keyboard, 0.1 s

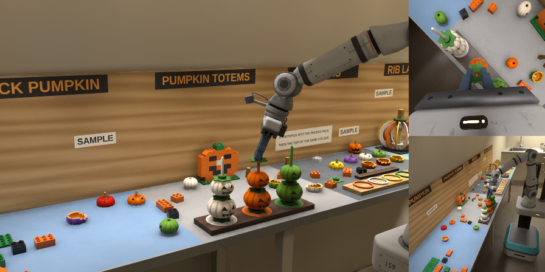R 163 338 1252, -34 94 5, 13 0 99, 22. Base. Camera 1334, 0 22 98, 100 -1 0

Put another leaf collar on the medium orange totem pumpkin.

> f9 x5
